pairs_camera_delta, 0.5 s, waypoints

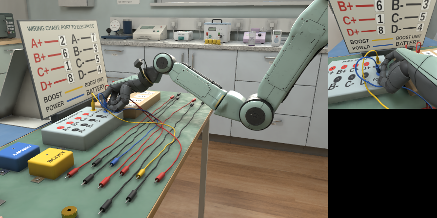R -194 12 1004, -43 89 -16, -72 -23 66, 0, tips 25 51 125, 29 65 128, 8 54 76, -13 52 68. Base. Camera 1084, 1 -95 -30

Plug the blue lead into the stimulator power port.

position x=-2 y=+7 z=-3 rotation rx=-0.1 ry=-0.1 rz=-0.3 thumb thumb_x=+0 thumb_y=+7 thumb_z=-3 index index_x=-2 index_y=-10 index_z=-4 middle middle_x=+0 middle_y=+0 middle_z=+0 ring ring_x=+0 ring_y=+0 ring_z=+0 | base forward=+0 left=+0 turn_left=+0.1
